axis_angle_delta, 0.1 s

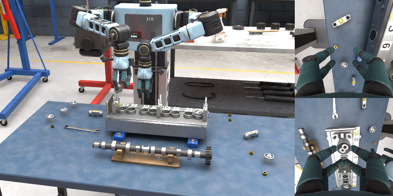R 531 -10 1015, 0 0 -100, -100 5 0, 29, tips 19 -22 131, 19 23 131, -19 7 126, -19 -7 126. L 367 54 915, -1 -1 -100, 100 0 -1, 45, tips 19 30 131, 19 -31 131, -19 -30 131, -19 30 131. Base. Camera 1732 321 1516, -90 -17 -41, -18 98 -1

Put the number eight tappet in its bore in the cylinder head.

right position: -0.1 1.4 -1.5; rotation: -0.01 0.04 1.00 1.8; gripper: 1.4; thumb: 0.0 1.2 -0.4; index: 0.0 -2.0 -0.7; middle: 0.0 -0.3 -0.1; ring: 0.0 0.3 -0.1
left position: 0.0 0.0 0.0; gripper: 4.4; thumb: 0.0 0.0 0.0; index: 0.0 0.0 0.0; middle: 0.0 0.0 0.0; ring: 0.0 0.1 0.0
base: 0.0 0.0 0.0
